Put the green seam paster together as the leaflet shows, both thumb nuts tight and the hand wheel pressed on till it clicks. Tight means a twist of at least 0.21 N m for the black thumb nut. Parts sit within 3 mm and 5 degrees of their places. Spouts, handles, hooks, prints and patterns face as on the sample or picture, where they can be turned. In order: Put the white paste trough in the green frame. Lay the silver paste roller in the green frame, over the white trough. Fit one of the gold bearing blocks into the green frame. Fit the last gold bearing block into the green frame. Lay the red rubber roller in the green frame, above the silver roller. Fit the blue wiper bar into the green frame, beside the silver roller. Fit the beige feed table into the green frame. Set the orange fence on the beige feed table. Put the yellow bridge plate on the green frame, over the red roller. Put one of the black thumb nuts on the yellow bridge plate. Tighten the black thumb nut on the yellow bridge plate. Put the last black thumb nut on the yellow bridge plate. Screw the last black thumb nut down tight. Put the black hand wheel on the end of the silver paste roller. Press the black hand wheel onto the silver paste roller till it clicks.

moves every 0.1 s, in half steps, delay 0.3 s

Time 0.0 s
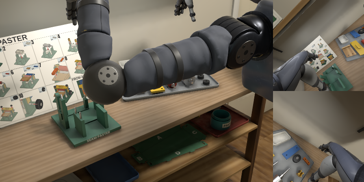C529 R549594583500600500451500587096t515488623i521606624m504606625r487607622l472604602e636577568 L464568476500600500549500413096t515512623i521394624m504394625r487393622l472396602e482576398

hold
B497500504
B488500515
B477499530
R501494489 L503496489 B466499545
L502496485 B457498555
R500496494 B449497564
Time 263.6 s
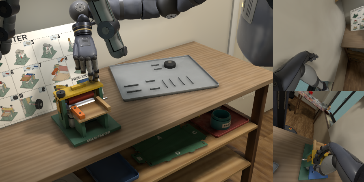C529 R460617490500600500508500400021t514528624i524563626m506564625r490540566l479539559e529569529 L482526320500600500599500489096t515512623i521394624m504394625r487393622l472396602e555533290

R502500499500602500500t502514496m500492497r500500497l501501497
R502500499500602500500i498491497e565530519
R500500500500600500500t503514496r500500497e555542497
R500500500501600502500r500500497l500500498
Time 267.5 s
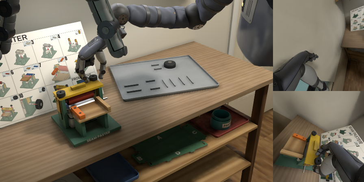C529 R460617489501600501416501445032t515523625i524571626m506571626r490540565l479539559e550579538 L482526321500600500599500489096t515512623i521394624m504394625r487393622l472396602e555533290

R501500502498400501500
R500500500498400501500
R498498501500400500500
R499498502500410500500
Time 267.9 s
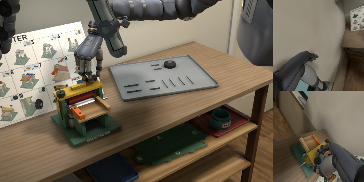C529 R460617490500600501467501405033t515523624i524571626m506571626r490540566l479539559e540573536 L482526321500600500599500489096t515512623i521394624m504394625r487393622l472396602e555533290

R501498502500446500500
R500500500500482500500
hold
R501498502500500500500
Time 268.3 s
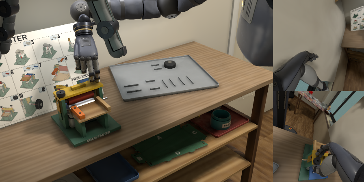C529 R460617490500600500527500404033t515523624i524571626m506571626r490540566l479539559e526568527 L482526320500600500599500489096t515512623i521394624m504394625r487393622l472396602e555533290

hold
Rt500505500i500494500m500494500
Rt500510500
Rt500504500i500494500m500494500
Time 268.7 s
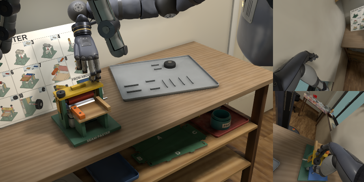C529 R460616490500600500528500404033t515523624i524571626m506571626r490540566l479539559e526567527 L482526321500600500599500489096t515512623i521394624m504394625r487393622l472396602e555533290

Rt500499500i500494500m500494500
Rt501510497i499495498m500495497
Rt503528491i498488496m499487494r500500498l500500498
Rt505541481i497483493m499481490r500500497
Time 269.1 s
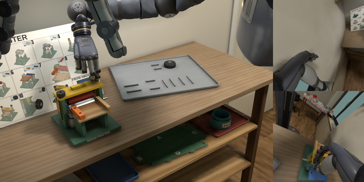C529 R460616490500600500528500404023t515526625i524564626m506565626r490540566l479539559e526567527 L482526321500600500599500489096t515512623i521394624m504394625r487393622l472396602e555533290

Rt506542479i497482493m499480490l501500497
R501500498500504500500t505542478i497481492m499478489r500500497
R501500498500516500500t504535485i497485494m498482492r500500497l501501498
R501500498500534500500t503532486i497487495m496483493l500500498
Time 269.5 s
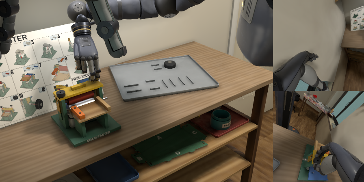C529 R460617490500600500528500404018t515530624i524561625m507564625r490540563l479539557e526567527 L482526321500600500599500489096t515512623i521394624m504394625r487393622l472396602e555533290

R501500498500568500500t505536484i497486495m494482492r500500497l500500498
R501500498500588500500t504530488i499489496m497485493l500500498
R501500498498568501500t503532487i499487496m498484493r500501497l500501498
R499500498498538501500t504534485i498486495m499483492l500501498
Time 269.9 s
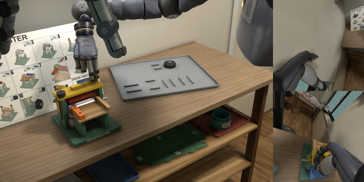C529 R460617490500600500500500400018t515529624i523561625m507563625r490540560l479540554e533570532 L482526320500600500599500489096t515512623i521394624m504394625r487393622l472396602e555533290

R499500498500524500500t504535484m500482491l500501498
R499500498500522500500t503531487i497489496m500484493r500501498
R499500498500524500500t503532486i497488495m500483492l500501499
R499500498500524500500t503534485r499501499
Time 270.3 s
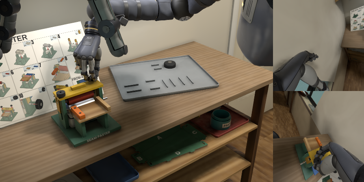C529 R460617490500600500462500408017t515530624i524560625m506563625r490541557l478541552e541573537 L482526321500600500599500489096t515512623i521394624m504394625r487393622l472396602e555533290

R499500498500522500500r499502499
R499500498500522500500t503531487i498489496m499484493
R499500498500522500500t503535485i498487495m499482492
R500500500500522500500
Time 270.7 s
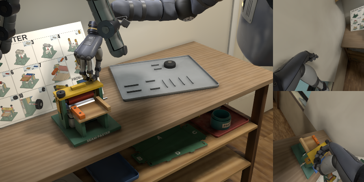C529 R460617490500600500448500415017t515530624i523560625m507564625r490542556l478542551e544574538 L482526321500600500599500489096t515512623i521394624m504394625r487393622l472396602e555533290

R500500500500500500500
Rm499481491
hold
hold
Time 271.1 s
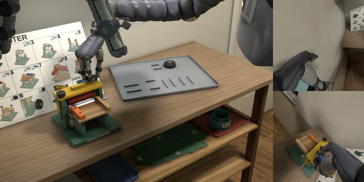C529 R460616490500600499439500421017t514530624i524560625m507564626r490543556l478542551e546575539 L482526321500600500599500489096t515512623i521394624m504394625r487393622l472396602e555533290

hold
R501500498500488500500t503532487i498488496m497483492
R502500499502472499500t501515496i499495498m498492497
R500500500502456499500t500499500i500501500m501500500
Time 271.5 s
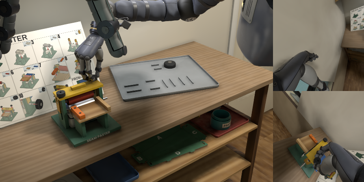C529 R460617490500600499441500420017t515530624i524560625m508564625r490543556l478542551e546575539 L482526321500600500599500489096t515512623i521394624m504394625r487393622l472396602e555533290

R500500500500448500500t500498500i500502500m501502500
R502500499500464500500t500498500i500503500m501503500
R501500502500486500500t499497500i500504500m501504500
Rt499495500i500507501m500505500r500499502l500499501
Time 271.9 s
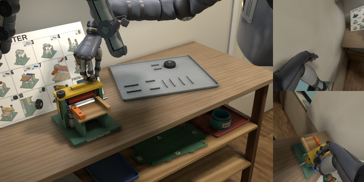C529 R460616490500600500466500406021t516527625i524561625m507565626r490543556l478542551e540573536 L482526320500600500599500489096t515512623i521394624m504394625r487393622l472396602e555533290

R500500500r500498506l501498505
Rt500498500i500504501m499502500r500499505l500499504
Ri500502500r500499503l501498504
Rt500501500m499500500r500498504l501498503
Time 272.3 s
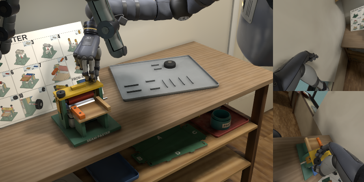C529 R460617490500600500472500404031t515523625i524568626m507570626r490542558l478541552e539573536 L482526321500600500599500489096t515512623i521394624m504394625r487393622l472396602e555533290

R501502502l501499503
hold
Rr500500502
Rl500500501
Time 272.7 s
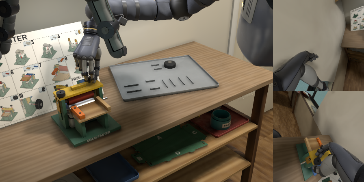C529 R460617490500600500472500404032t515523624i524570626m506570626r490539564l479538558e539573536 L482526320500600500599500489096t515512623i521394624m504394625r487393622l472396602e555533290

Rr500501501l500500501
Rt500506500i500494500m500494500r500501501l500500501
hold
Ri500494500m500494500
Rt500500499i500495500m500494500
Rt501516495i499493497m500492496r500500499l501500499
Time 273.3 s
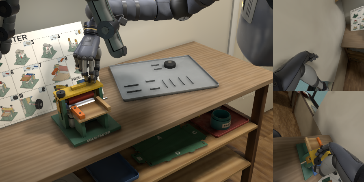C529 R460617490500600500472500404024t515527625i524565626m506566626r490540566l478539559e539573536 L482526320500600500599500489096t515512623i521394624m504394625r487393622l472396602e555533290

Rt503532487i497486494m499485492r500500497l501501498
Rt505542479i496481492m499480489l501500497
Rt504534485i497486495m499483492r500500497l501500497
R498498501500508500500t502528489i499488496m499486494r500500497l501500498
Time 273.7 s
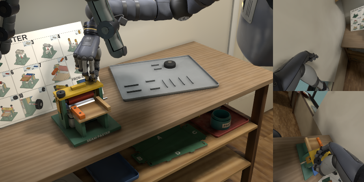C529 R460617490500600500472500404018t516529624i524561624m506564625r490540565l479539558e539573536 L482526320500600500599500489096t515512623i521394624m504394625r487393622l472396602e555533290

R498498501500520500500r500500497l501500498
R500498500500532500500t502530488i498487495m499485493r500500497l500500498
R500498500500538500500t502529488m500485493l500500498
R498498501500540500500t502528489i498488496r500501497l500500498
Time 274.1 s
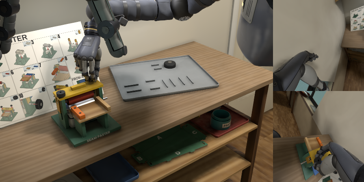C529 R461617490500600500463500407017t516530624i524561625m506564625r490540561l479539555e541573536 L482526320500600500599500489096t515512623i521394624m504394625r487393622l472396602e555533290

R498498501500542500500l500501498
R498498501501542502500
R498498501501538502500
R498498501500536500500r500501499l500501499
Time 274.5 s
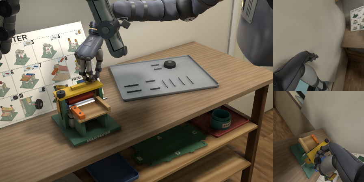C529 R460617490501600500439500420017t515531624i524561625m506565625r490541558l479539553e546575539 L482526320500600500599500489096t515512623i521394624m504394625r487393622l472396602e555533290

R498498501500538500500t504532486i497487495m499482492
R498498501500536500500t505536483i497485493m499481490l500501499
R498498501500534500500t506539480i497483492m498479489r499501499
R499498502500526500500
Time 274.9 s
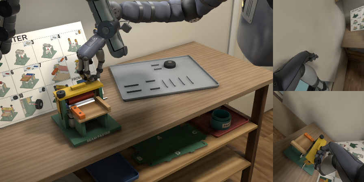C529 R460617490500600500419500441017t514530624i524560625m507565625r490541557l478541551e550577540 L482526320500600500599500489096t515512623i521394624m504394625r487393622l472396602e555533290

R499498502i497484493r499501499
hold
Ri496487495m503478489
hold
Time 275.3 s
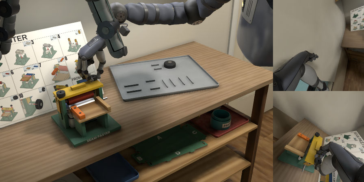C529 R461617489500600499410500456014t514532623i525558623m502564625r490542556l478541551e551578539 L482526320500600500599500489096t515512623i521394624m504394625r487393622l472396602e555533290

R500500500500500500500
hold
hold
hold
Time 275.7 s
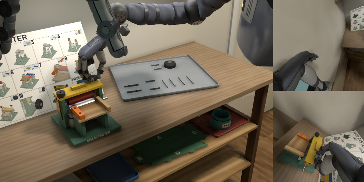C529 R460617489500600499410499456015t515532623i524558624m509565625r489543556l478541551e551579539 L482526320500600500599500489096t515512623i521394624m504394625r487393622l472396602e555533290

R499500504502488499500t503524491i498492497m497485494
R499498504502474499500t500504499i500499499m499497499
R499498504502458499500t500499500i500501500m500501500
R499500504500448500500t499498500i500502500m502502500
R499500504498462501500t498497500i499503500m502503500
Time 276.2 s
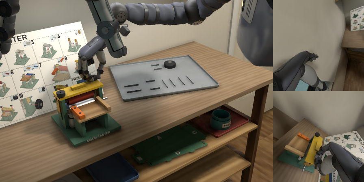C529 R460617489500600500413500451016t515531623i524558624m508566625r489543556l478541551e551577539 L482526320500600500599500489096t515512623i521394624m504394625r487393622l472396602e555533290

Rt497494499i500507500m500506499r500499501l500499501
Rt497494500i500509501m498505500r501497503l501498503
Rt499496500i499509501m497501500r500498506l501498505
Rt500503501i499499501m497495500r500499509l501499508
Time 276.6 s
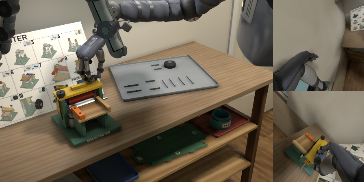C529 R460617490499600500430499428025t515526624i524563624m510570625r490542556l478541551e548575540 L482526320500600500599500489096t515512623i521394624m504394625r487393622l472396602e555533290

Rt501511501m498488500
Rt501505500m499495500
Rt501511497i499495498m500495498r500501500l500500499
R502500499t503526490i498488496m499488494r500500497l500500497
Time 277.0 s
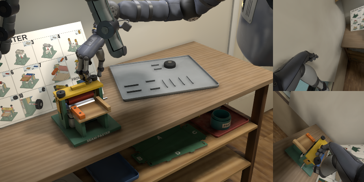C529 R460617490500600500430499428030t514524624i524568626m507569625r490540564l479539558e548575540 L482526321500600500599500489096t515512623i521394624m504394625r487393622l472396602e555533290

Rt505539481i498481493m499481490
R499498498500502500500t504532486i498485495m499484493r500500497l501501497
R499498498500514500500t504529488i498487496m500485494r500500497
R499498498500526500500t505532486i497486495m500483493l501501498
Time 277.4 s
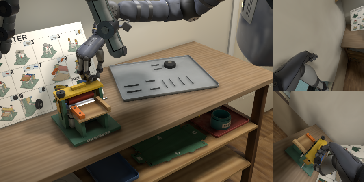C529 R460617490500600500430500428020t514530624i523564624m506566625r490540564l478539558e548575540 L482526321500600500599500489096t515512623i521394624m504394625r487393622l472396602e555533290

R499498498500536500500t506536482i497484494m500481491r500500497l500500498
R498498499502540499500t508538481i497483493m500480490l500500498
R498498501500542500500r500501497l500500498
R498498501500542500500t510538481l500501498
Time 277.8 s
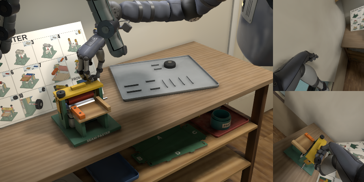C529 R461617490500600500419500441018t512531623i523563624m506566625r490540560l479540554e550576540 L482526320500600500599500489096t515512623i521394624m504394625r487393622l472396602e555533290

R498498501500540500500
R498498501500538500500t512539480m497479490r500501498l500501499
R497498503502538499500
R497498505502538499500
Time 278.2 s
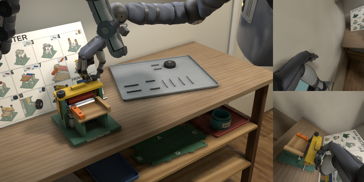C529 R460617489500600499405500468018t510531623i523562624m508566625r490541558l478541552e552579538 L482526320500600500599500489096t515512623i521394624m504394625r487393622l472396602e555533290

R498498507502536499500t509536481r500501499l500500499
R498498507502532499500
R498498509500522500500
hold
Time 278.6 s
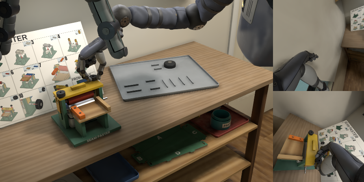C529 R460617489500600499400500491016t514533623i522560624m505566625r490542556l478541551e551583534 L482526320500600500599500489096t515512623i521394624m504394625r487393622l472396602e555533290

hold
R501500502500500500500
Rt506535482m500478489r499501500
hold
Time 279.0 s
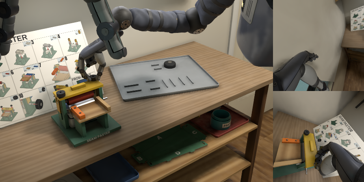C529 R460617489500600499400500503015t515533623i522560624m505566625r490542556l478541551e551585532 L482526320500600500599500489096t515512623i521394624m504394625r487393622l472396602e555533290

Ri499487495
R500500500500500500500
hold
hold
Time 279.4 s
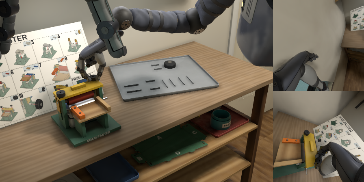C529 R460617488500600499400500503015t515533623i522560624m506566625r490543556l478541551e551585532 L482526320500600500599500489096t515512623i521394624m504394625r487393622l472396602e555533290

hold
R500500500500500500500i498491496m499477488
hold
hold
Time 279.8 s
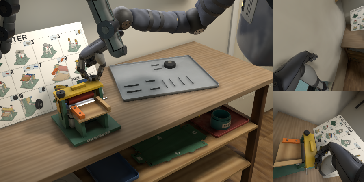C529 R460617488499600499400499503014t515533623i523557623m506566625r490543556l478541551e551585532 L482526321500600500599500489096t515512623i521394624m504394625r487393622l472396602e555533290

Rt508538480i498491497m503473487
hold
Rt506533484i499494498m503475488
R500500506502498499500t502515495i500497499m500489496
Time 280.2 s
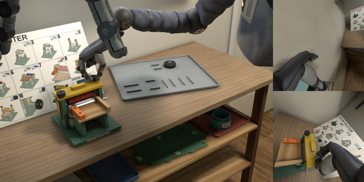C529 R460617488499600498400499502011t514534623i522554622m502566625r490543556l478541551e551585532 L482526320500600500599500489096t515512623i521394624m504394625r487393622l472396602e555533290

R499498511503492497500t499499499i500500499m498499499
R499498511501488498500t499498500i500502500m498501500
R499498511502488499500t499498499i500503499m497502499
R499490513t499497500i500504500m498504500
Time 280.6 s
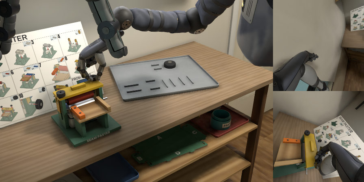C529 R460617488500600499400500499014t515532623i523555623m504567625r490543556l478541551e551584533 L482526320500600500599500489096t515512623i521394624m504394625r487393622l472396602e555533290

R499480511500498500500t500491501i500511502m500507500r500498503l501499503 L499498504
R498472509t501490501i500514502m503504500r500499503l500499503
R501474502t501494501i499514502m504501500r500498507l501498506
R501484498i500506501r500500504l500499504 L502500499
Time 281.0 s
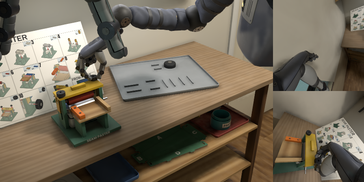C529 R460615489500600500400500494024t514527623i524561623m501571625r490543556l478541551e551583534 L482526320500600500599500489096t515512623i521394624m504394625r487393622l472396602e555533290

Ri500501501m502499500r500500502l501500502
Rr500500502l501500502
hold
R500502500500498500500t500502500i500498500m500498500r500499504l500499503
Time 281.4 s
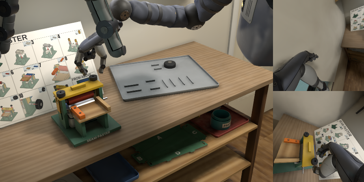C529 R460611490500600500400500494037t515521624i524573625m506573625r490542562l478540556e550582535 L482526320500600500599500489096t515512623i521394624m504394625r487393622l472396602e555533290

R500510500500488500500t501507499i500496499m500497499r500499502l500500501
R500520500500476500500t500501500i500498500m500499500r500499502l500500501
R502526501500470500500t501509499i500495499m500496499r501500500
R502524501500470500500t500498501i500501501m500500501
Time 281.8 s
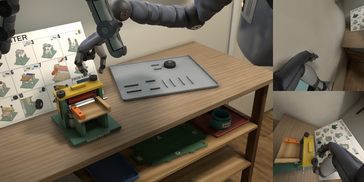C529 R460612490500600500401500490033t515523624i524571625m506571625r490541565l478539559e550581535 L482526321500600500599500489096t515512623i521394624m504394625r487393622l472396602e555533290

R501516502500480500500
R500506500500492500500
R500500500i500501500r499500501
hold
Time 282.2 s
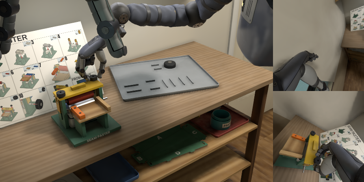C529 R460617490500600500405500470029t515525624i524570626m506570625r491540566l479539559e551580537 L482526321500600500599500489096t515512623i521394624m504394625r487393622l472396602e555533290

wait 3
R501500502
hold
hold
Rt500503500i500497500m500497500
Rt500505500i500494500m500495500
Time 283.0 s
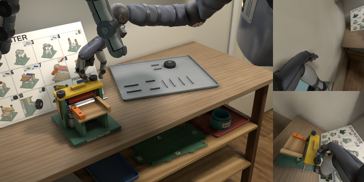C529 R460617490500600500405500470032t515524624i524570626m506570625r490540566l478539559e551580538 L482526320500600500599500489096t515512623i521394624m504394625r487393622l472396602e555533290

Rt500505500m500495500
Rt500505500i500494500m500497500
Rt500505500i500499500m500500499
Rt501513496i499493498m500493497r500500499
Rt503528489i498486495m500485494r500500497l501500497
Rt503530487i498484494m500483493
